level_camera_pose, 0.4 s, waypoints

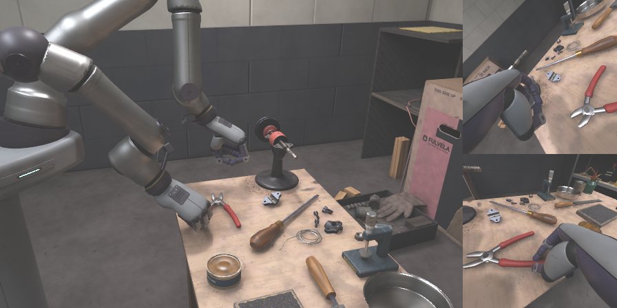R -77 542 802, 17 89 41, 84 9 -53, 0, tips 16 38 136, 23 57 138, 5 32 79, -11 28 71. L -1 480 985, 4 100 2, -99 3 12, 0, tips 17 -43 112, 23 -54 114, 6 -32 82, -11 -29 72. Camera 558, 0 41 91, 100 1 0
R481636450517589541584509447000t500500500i500500500m500500500r500500500 L500620496504600502401503512000t500500500i500500500m500500500r500500500

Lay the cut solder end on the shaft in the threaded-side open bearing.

R480636450518589541585508448000t515531486i498466479 L503615496505600505402505483000t501498499i500503498m500500501
